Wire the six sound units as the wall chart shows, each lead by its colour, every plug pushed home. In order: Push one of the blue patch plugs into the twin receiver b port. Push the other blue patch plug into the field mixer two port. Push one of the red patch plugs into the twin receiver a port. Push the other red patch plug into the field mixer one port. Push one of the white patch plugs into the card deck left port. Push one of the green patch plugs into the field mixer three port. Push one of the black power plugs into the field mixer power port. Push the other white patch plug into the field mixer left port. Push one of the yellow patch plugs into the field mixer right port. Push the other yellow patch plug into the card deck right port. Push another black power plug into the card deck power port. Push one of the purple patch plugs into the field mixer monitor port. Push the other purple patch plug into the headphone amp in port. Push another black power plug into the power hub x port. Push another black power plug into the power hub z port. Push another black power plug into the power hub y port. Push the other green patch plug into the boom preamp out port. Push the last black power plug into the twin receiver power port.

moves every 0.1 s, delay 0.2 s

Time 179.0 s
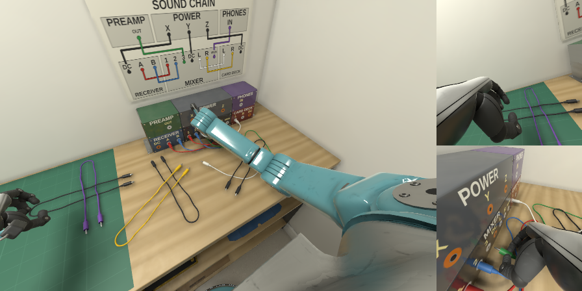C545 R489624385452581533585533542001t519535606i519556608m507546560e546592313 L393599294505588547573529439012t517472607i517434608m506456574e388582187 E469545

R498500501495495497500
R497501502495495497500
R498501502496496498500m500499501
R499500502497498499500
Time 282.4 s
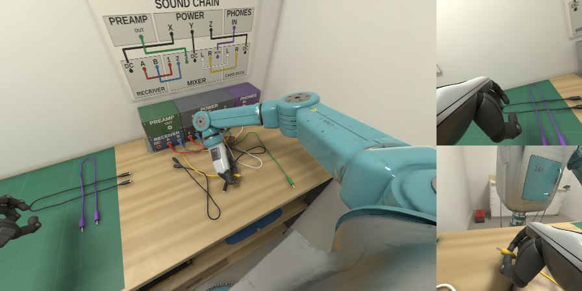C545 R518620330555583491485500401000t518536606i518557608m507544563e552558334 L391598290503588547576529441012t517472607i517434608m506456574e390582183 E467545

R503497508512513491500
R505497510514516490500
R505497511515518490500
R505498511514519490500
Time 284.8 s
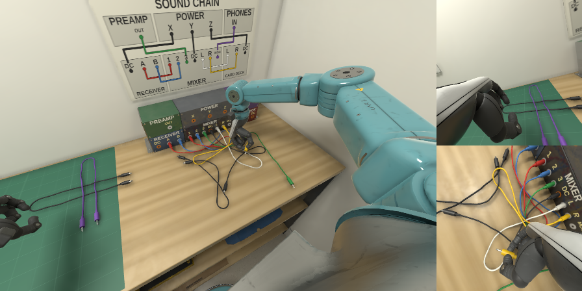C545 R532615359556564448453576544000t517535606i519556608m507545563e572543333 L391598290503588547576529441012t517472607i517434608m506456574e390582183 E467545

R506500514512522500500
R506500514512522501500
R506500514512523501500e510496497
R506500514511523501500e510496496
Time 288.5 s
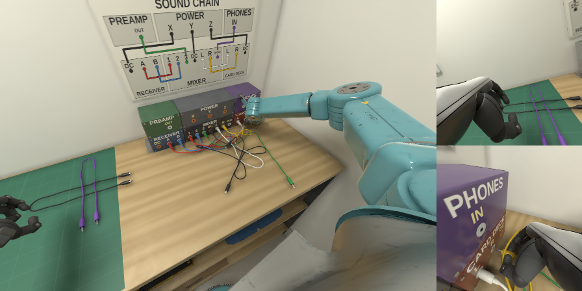C545 R541624411464584541589517542000t517536606i519556608m507545563e579550330 L391598290503588547576529441012t517472607i517434608m506456574e390582183 E467545

R498500503
hold
R499500502
R499499502
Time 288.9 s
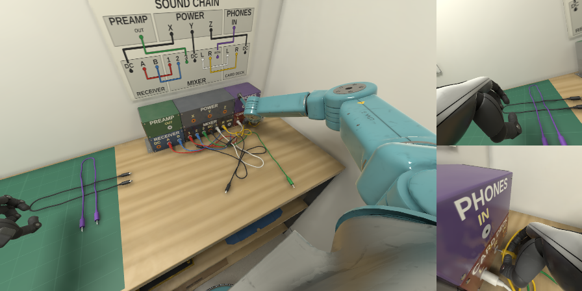C545 R540624412464584541589517542000t517536606i519556608m507545563e578551331 L391598290503588547576529441012t517472607i517434608m506456574e390582183 E467545

R498499501
R498499501
Rt503517490i504484489
Rt503520488i504481487
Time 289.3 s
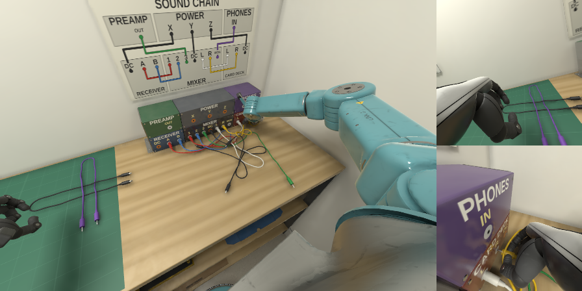C545 R540624413464584541589517542000t517536606i518556608m507545563e577551331 L391598290503588547576529441012t517472607i517434608m506456574e390582183 E467545

Rt504522486i505479485
Rt504525483i505477482
Rt505528479i506474478
R498499503499503500500
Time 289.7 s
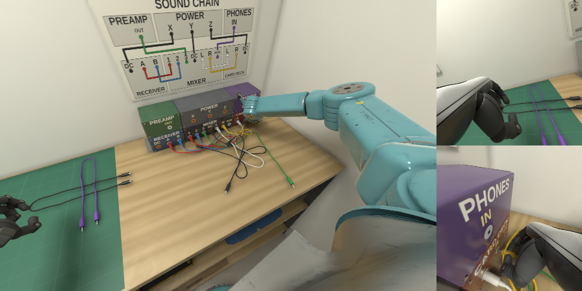C545 R540624413464584541589517542000t517536606i519557608m507545563e577551331 L391598290503588547576529441012t517472607i517434608m506456574e390582183 E467545

R496499504499505500500
R495499504499505500500t506528478i507473477
R495499505500504500500
R495500505
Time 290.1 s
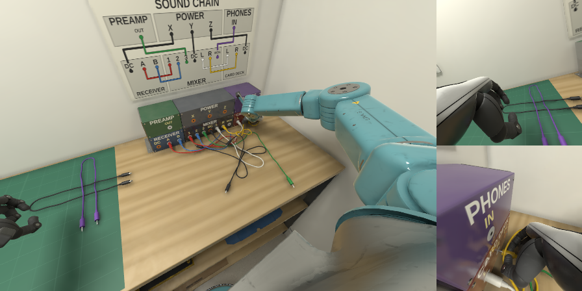C545 R540624413466584542591517539000t516537606i519557608m507545563e575551332 L391598290503588547576529441012t517472607i517434608m506456574e390582183 E467545

R495499505500501500500
R495499506
R495499507
R494499508
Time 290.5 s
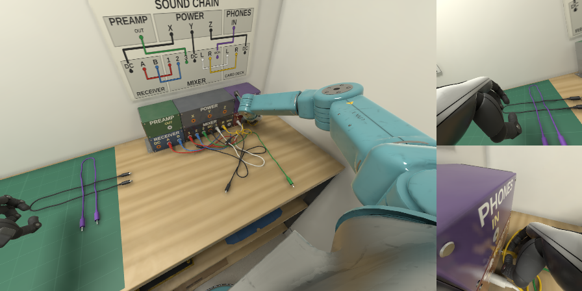C545 R539624414468585543592517535000t516537606i518557608m507545563e572552333 L391598290503588548576529441012t517472607i517434608m506456574e390582183 E467545

R494500508
hold
hold
R498500503
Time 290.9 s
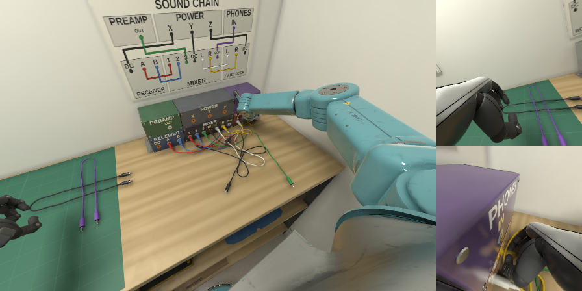C545 R538624416468585543592517534000t515537606i518557608m507545563e570552333 L391598290503588548576529441012t517472607i517434608m506456574e390582184 E467545

R500500501
R500500500
hold
hold
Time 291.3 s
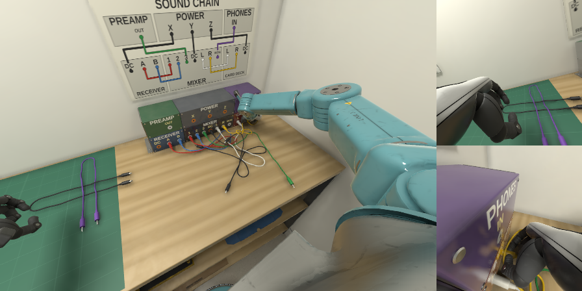C545 R538623415468584543592517535000t515537606i518557608m507545563e571552333 L391598290503588547576529441012t517472607i517434608m506456574e390582183 E467545

hold
R500500500t505522485i505478484m500499503
R501497498t503506497i501493494m500498507
R502494496t502500500i500500499m500500508
R504490493t502493501i499508499m500500508e510491499
R507487490t501489501i499510499
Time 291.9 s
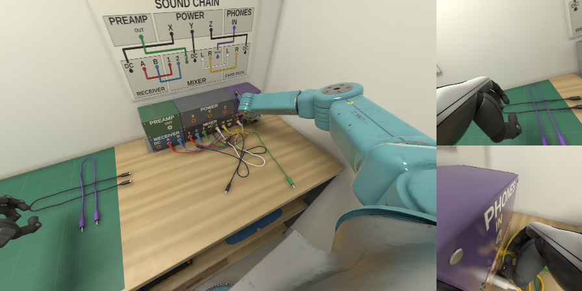C545 R538623415468585543592517535000t516536607i518558608m507543568e572552332 L391598290503588547576529441012t517472607i517434608m506456574e390582183 E467545

R508485488t500488501i499509499m499500504
R511484487t500491500
R515482484t500494500i500504500m500500502
R518481480t500501499i500499499m501500500
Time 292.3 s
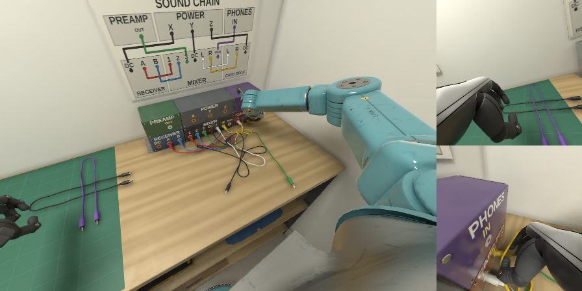C545 R540617410467584543592518535013t518528606i517566607m506543574e578548331 L391598289503588547576529441012t517472607i517434608m506456574e390582183 E467545

R520482478t500509498i501492498m501500498
R522483478t501517494i503487494m501500497
R518486484t501518494i502488494m500500497
R516490490t499494503i497512505m500501503
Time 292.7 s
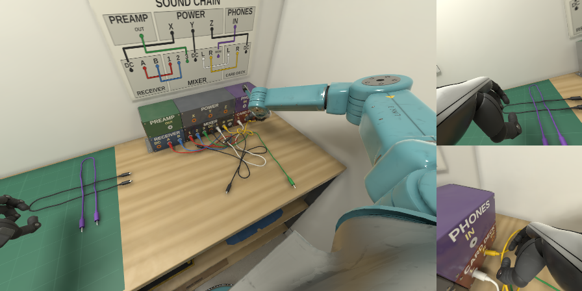C545 R544612402466584542591519537005t518531605i519559605m506542572e587545327 L391598289503588547576529441012t517472607i517434608m506456574e390582182 E467545

Rt499490504i496519508m500501504
R513490494i496522506m500502504
Rt500496501i496520503m500501502
Ri495518502m499500500
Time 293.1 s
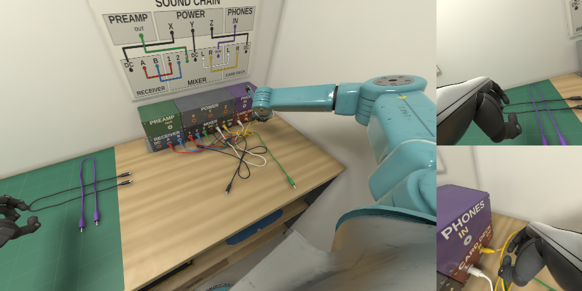C545 R545611400464584541590520538005t517531606i519558607m506543574e591544325 L391598289503588547576529441012t517472607i517434608m506456574e390582182 E467545

Ri495517502m500499499
Ri495516501
Ri495516501
hold
Ri495516500
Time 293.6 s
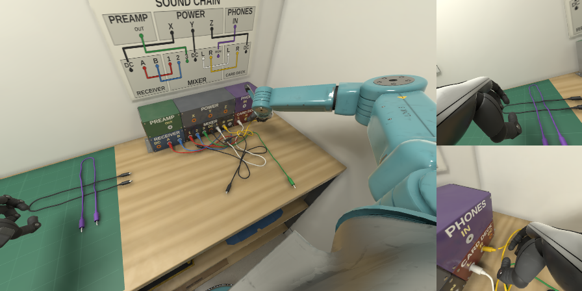C545 R544611399463584540590521539010t517529606i518564608m506543575e592544325 L391598289503588547576529441012t517472607i517434608m506456574e390582182 E467545

hold
hold
Ri494515501
Ri494515501
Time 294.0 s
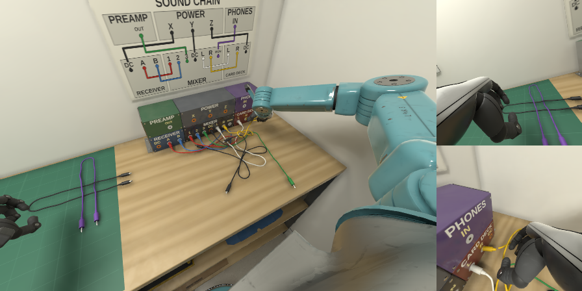C545 R544611400463584540590521539011t517529606i518565607m506543575e592544325 L391598289503588547576529441012t517472607i517434608m506456574e390582182 E467545

hold
hold
hold
hold
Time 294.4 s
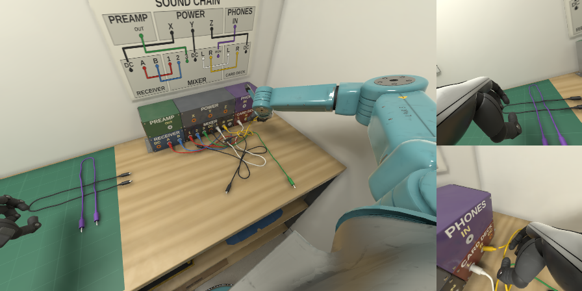C545 R544611400463584540590521539011t517529606i517566608m506543575e592544325 L391598289503588547576529441012t517472607i517434608m506456574e390582182 E467545

hold
hold
hold
hold
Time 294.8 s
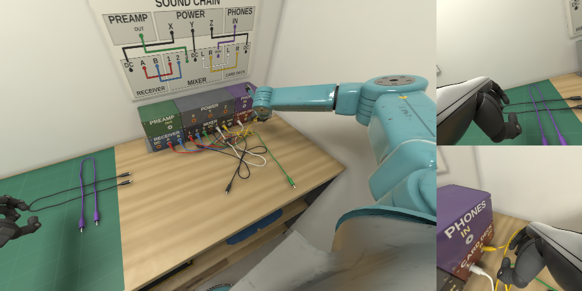C545 R544611400463584540590521539011t517529606i517566608m506543575e592544324 L391598289503588547576529441012t517472607i517434608m506456574e390582182 E467545

hold
Ri495514501
hold
hold
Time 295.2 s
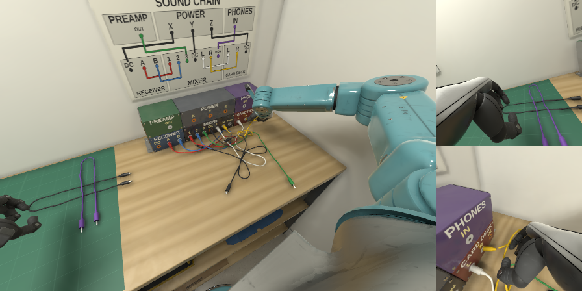C545 R544611400463584540590521539011t517529606i517566608m506543575e592544324 L391598289503588547576529441012t517472607i517434608m506456574e390582182 E467545

hold
R516492495502506494500t500498500i495515500
R514492494502505492500t499497500i494517500
R513492493501505492500t499491502i493523498
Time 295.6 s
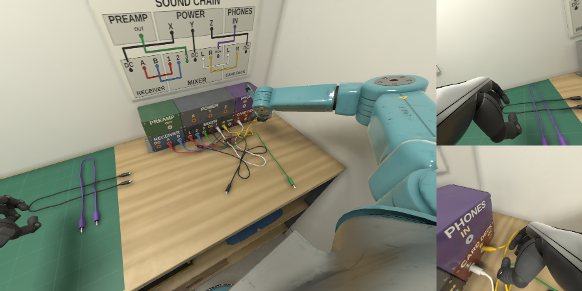C545 R544611400463584540590521539011t517529606i517566608m506543575e592544324 L391598289503588547576529441012t517472607i517434608m506456574e390582182 E467545

R513491493501505492500t500497500i494518499
R513491493502505492500t499494500i493522497
R513491492502505491500t500498499
R513491492502505491500t499493501i493526497e495495503
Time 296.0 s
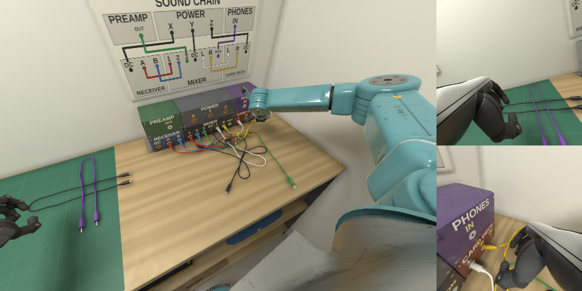C545 R543611399468586540590515541020t517523607i517571608m506543575e590544325 L391598289503588547576529441012t517472607i517434608m506456574e391582182 E467545

R513491493502506491500t500498500i493522497
R513490492502506492500t499493504i492527499
R513490492502506491500t499497503i492523497
R513490492503506491500t499493507i491531501
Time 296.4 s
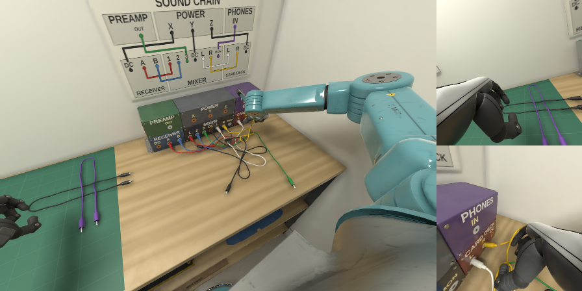C545 R541612398473588540590509542028t516517607i516577608m506543575e587543327 L391598289503588547576529441012t517472607i517434608m506456574e390582182 E467545

R512490492503506491500t499496505i491528500
R512489492503506491500t500494508i492535502
R512489493503507491500i492526500
R511489493503507491500t500496506i492526499
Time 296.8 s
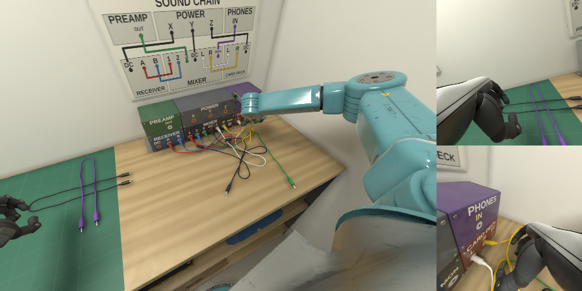C545 R540612397477589540590504544039t515511614i516586615m506543575e585544328 L391598289503588547576529441012t517472607i517434608m506456574e390582182 E467545

R510490493503507491500i492519497
R509490493504506491500t501495504i492523495
R509490493504506491500t500497503i493518495
R508491493503505492500t501493502i492523492
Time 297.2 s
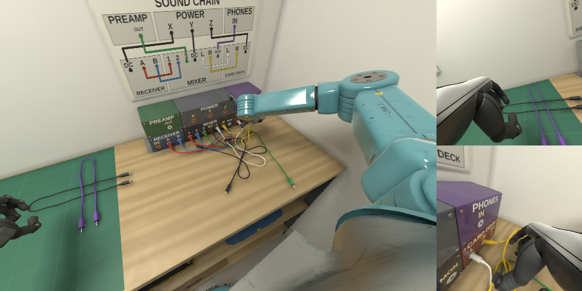C545 R540612396483590540590498545048t515506621i515593625m506543575e583544329 L391598289503588547576529441012t517472607i517434608m506456574e390582182 E467545

R506491493503505492500t500489500i493526488
R506490492503505492500t500487499i493529486
R506489493504505492500i493526486
R507489494
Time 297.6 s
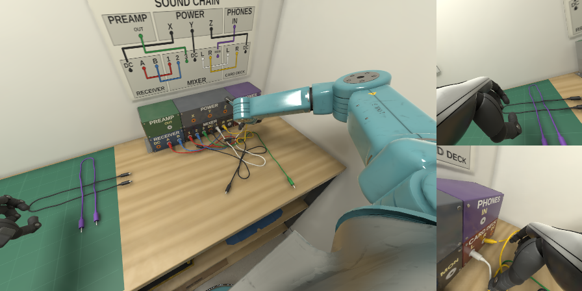C545 R539613395489591540588490546062t516495624i516601625m506543575e580544330 L391598289503588547576529441012t517472607i517434608m506456574e390582182 E467545

Ri492522487
Ri492522486
Ri492523486
Ri491523486
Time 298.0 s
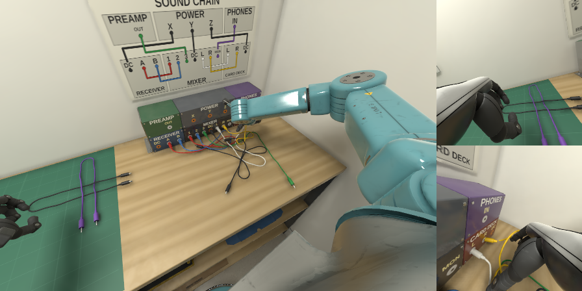C545 R538613395492591540588488546070t516488623i516603625m506543575e578544330 L391598289503588547576529441012t517472607i517434608m506456574e390582182 E467545

Ri491523486
hold
Ri491522486
hold
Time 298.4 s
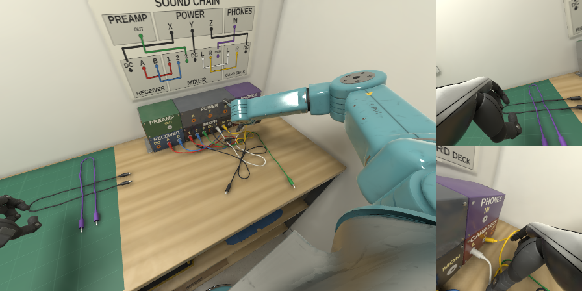C545 R538613395492591540588488546071t516488623i516605624m506543575e578544330 L391598289503588547576529441012t517472607i517434608m506456574e390582182 E467545

Ri490522486
hold
Ri497507494
Ri499499500
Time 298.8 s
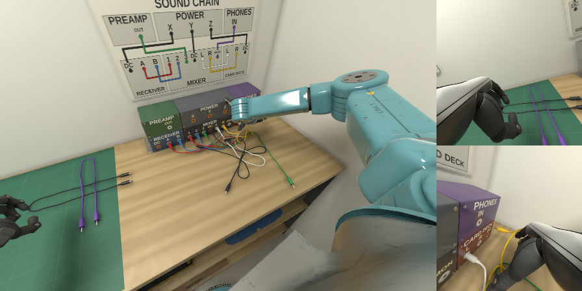C545 R540610395495590542589485543080t516488623i509622615m506543574e579544332 L391598290503588548576529441012t517472607i517434608m506456574e390582183 E467545

Ri500495503
Ri501494504
Ri502494504
Ri503494504
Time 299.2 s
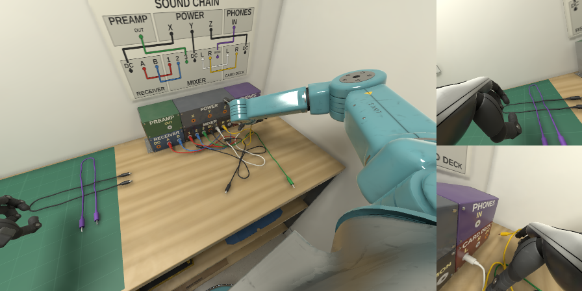C545 R540610395497590543589483542078t516488623i509619616m506543574e578544332 L391598290503588547576529441012t517472607i517434608m506456574e390582183 E467545

Ri504493504
Ri504493503
Ri503495502
Ri502497501
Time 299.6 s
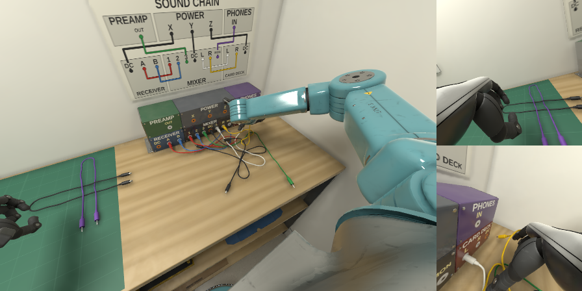C545 R540610395497590544590483541073t516488623i513609622m506543574e578544332 L391598290503588547576529441012t517472607i517434608m506456574e390582183 E467545

hold
hold
Ri500498500
Ri500497501
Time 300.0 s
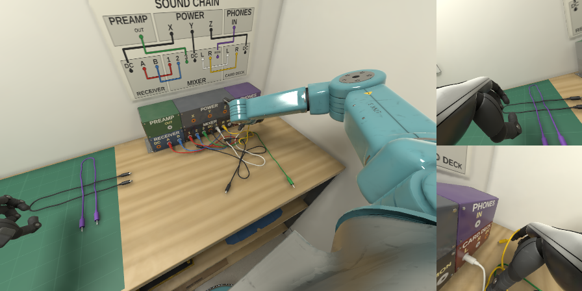C545 R540610395497590544590483541071t516488623i516605624m506543574e578544332 L391598290503588547576529441012t517472607i517434608m506456574e390582183 E467545

Ri500497501
Ri500496501
Ri500496501
Ri500496501
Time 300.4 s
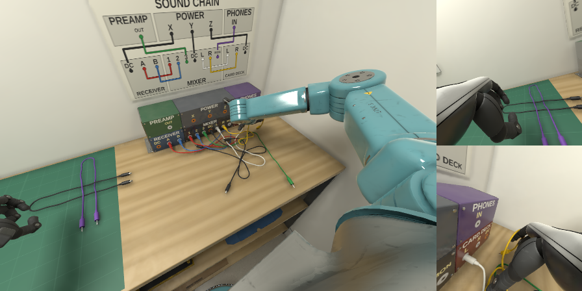C545 R540610395497590544590483541070t516488623i516602624m506543574e578544332 L391598290503588547576529441012t517472607i517434608m506456574e390582183 E467545

Ri499497501
Ri499497501
hold
hold
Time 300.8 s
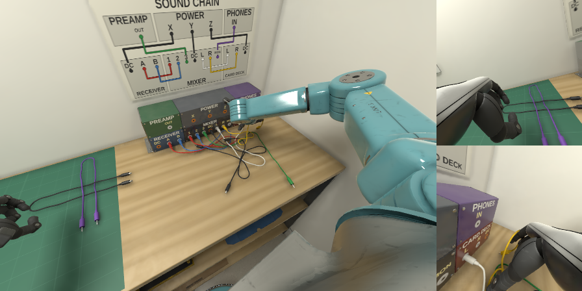C545 R540610395497590544590483541067t516488623i516597626m506543574e578544332 L391598290503588547576529441012t517472607i517434608m506456574e390582183 E467545

hold
Ri500501500
hold
Ri501502499
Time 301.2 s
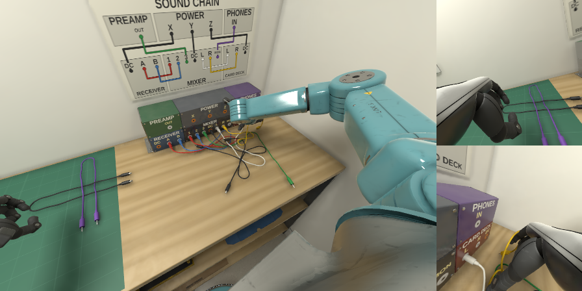C545 R540610395497590544590483541066t516488623i515595626m506543574e578544332 L391598290503588547576529441012t517472607i517434608m506456574e390582183 E467545

hold
Ri501503499
hold
Ri500501500
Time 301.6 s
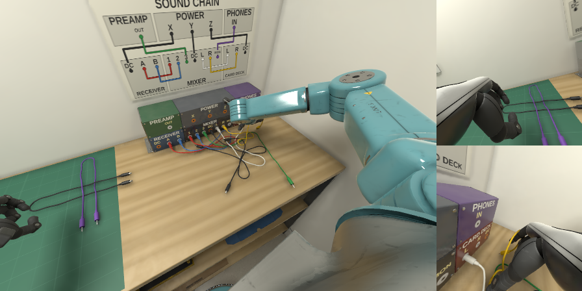C545 R540610395497590544590483541067t516488623i516596626m506543574e578544332 L391598290503588547576529441012t517472607i517434608m506456574e390582183 E467545

Ri500499500
Ri499498500
hold
Ri499499501
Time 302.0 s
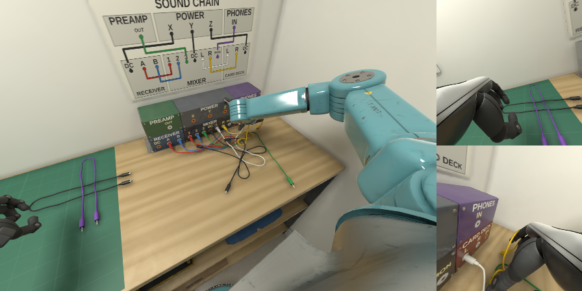C545 R540610395497590544590483541067t516488623i516598625m506543574e578544332 L391598290503588547576529441012t517472607i517434608m506456574e390582183 E467545

Ri500499501
Ri500498501
Ri500503499
Ri500508498
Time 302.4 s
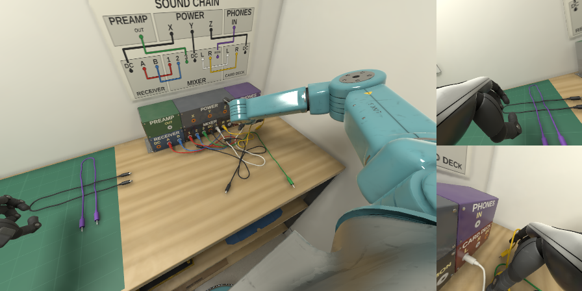C545 R540610395497590544590483541067t516488623i515597626m506543574e578544332 L391598290503588547576529441012t517472607i517434608m506456574e390582183 E467545

Ri500509498
hold
Ri500502499
hold
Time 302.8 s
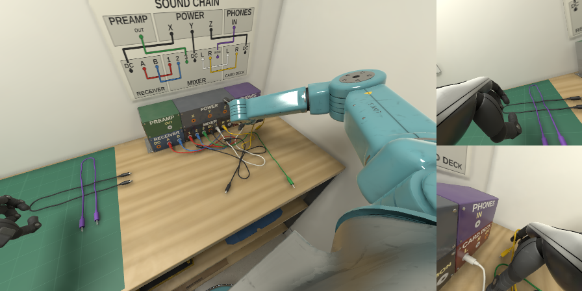C545 R540610395497590544590483541070t516488623i515603624m506543574e578544332 L391598290503588547576529441012t517472607i517434608m506456574e390582183 E467545

hold
hold
hold
hold
hold
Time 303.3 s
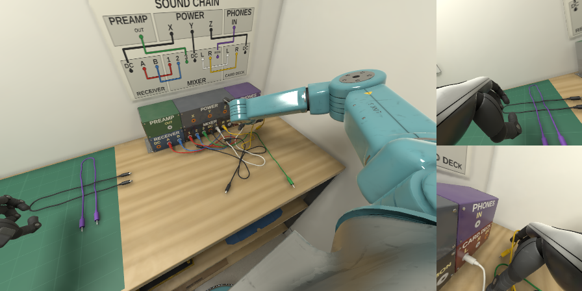C545 R540610395497590544590483541069t516488623i515601625m506543574e578544332 L391598290503588547576529441012t517472607i517434608m506456574e390582183 E467545

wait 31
R501500499
R502500497
R503501495
R505501494
R506501492
R507501490499501500500
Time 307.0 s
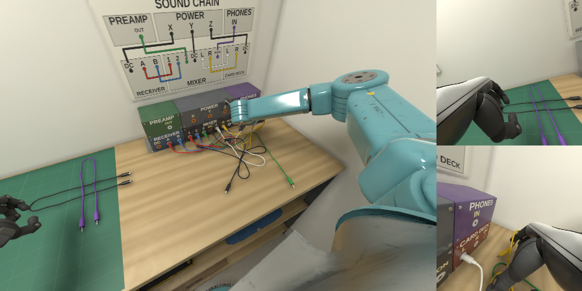C545 R541610393497590544590483541069t516488623i515601625m506543574e579544331 L391598290503588547576529441012t517472607i517434608m506456574e390582183 E467545

R508501489498501501500
R509500488496501503500
R510499488493502504500
R511497488491503505500
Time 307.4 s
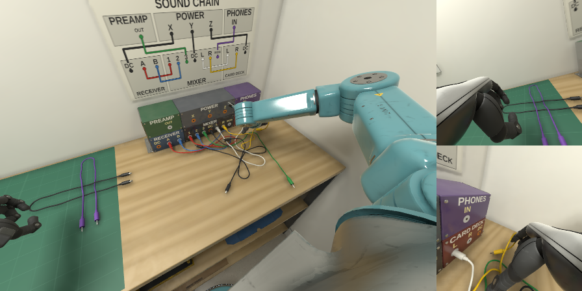C545 R545611389496591542590485541069t516488623i515601625m506543574e583544330 L391598290503588547576529441012t517472607i517434608m506456574e390582183 E467545

R511496489490504507500
R511496489488505508500
R511496490487505508500
R512495491487505508500
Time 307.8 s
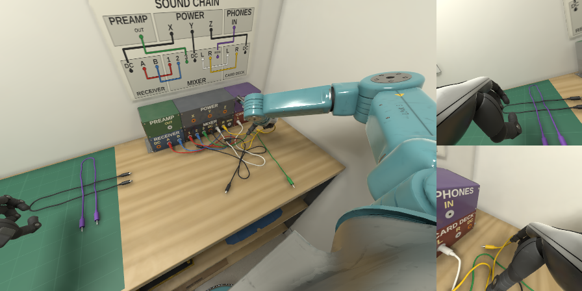C545 R549610383489595530593499537069t516488623i515601625m506543574e590543326 L391598290503588547576529441012t517472607i517434608m506456574e390582183 E467545

R512496491487505508500e511493493
R511496492487505509500
R510496494487505509500
R509497495488504508500
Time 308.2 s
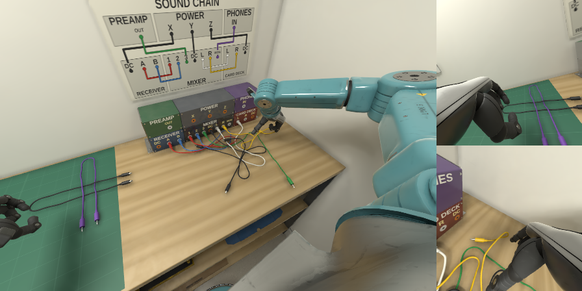C545 R553608378479597512594517529069t516488623i515601625m506543574e595541323 L391598290503588547576529441012t517472607i517434608m506456574e390582183 E467545

R508497496490503506500
R507498496492503505500
R505498497494503504500
R504499499496502502500
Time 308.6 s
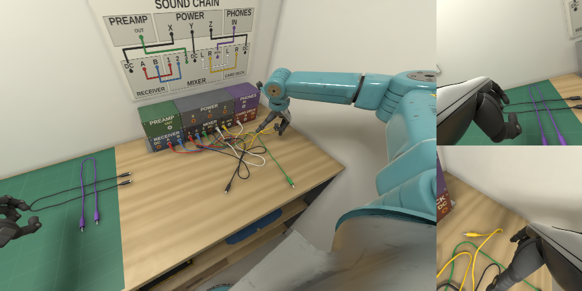C545 R557607375468595498593532519069t516488623i515601625m506543574e598540321 L391598290503588547576529441012t517472607i517434608m506456574e390582183 E467545

R502500500498500501500
hold
hold
hold
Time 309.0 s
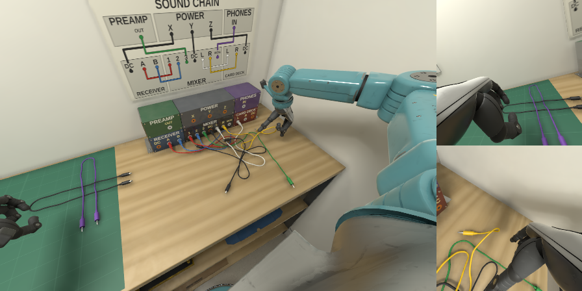C545 R558606375465593494592536516069t516488623i515601625m506543574e599540320 L391598290503588547576529441012t517472607i517434608m506456574e390582183 E467545

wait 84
R500496500t499509501i500496500
R500492500t499514501i500490500
R500489502501499499500t500514499i500491500
R499487504503497498500t500511494i500494498
R498486506505495498500t500511487i500493489
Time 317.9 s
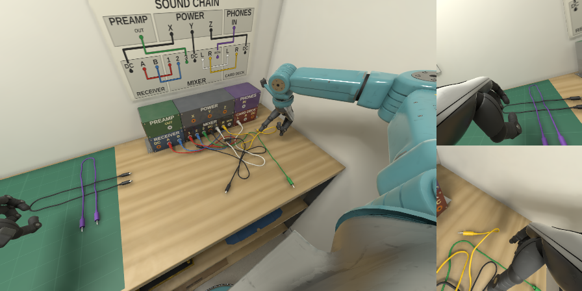C545 R558605375465593494592536516058t515497624i515595627m506543574e599540320 L391598290503588547576529441012t517472607i517434608m506456574e390582183 E467545

R497488509507493498500t500511484i500489482
R497492510509491497500t501509488i501490484
R497495511509491497500t501512494i501491492
R497498511509491498500t501510498i501490498
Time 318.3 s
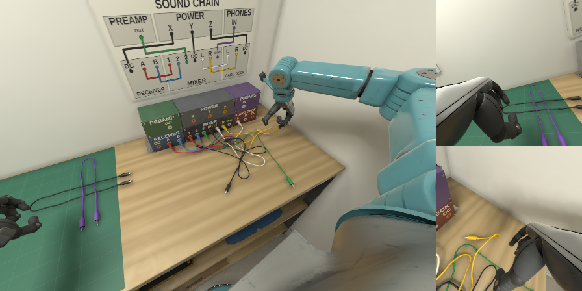C545 R557599378468595498592531525035t516513612i515581616m506543574e600539320 L391598290503588547576529441012t517472607i517434608m506456574e390582183 E467545

R497500511509491498500i501495500
R497502511509492498500t500505498i501494498m500500498
R497504512509492499500t500495500i500498500m500501500
R497505512510491500500t500498501i500496501
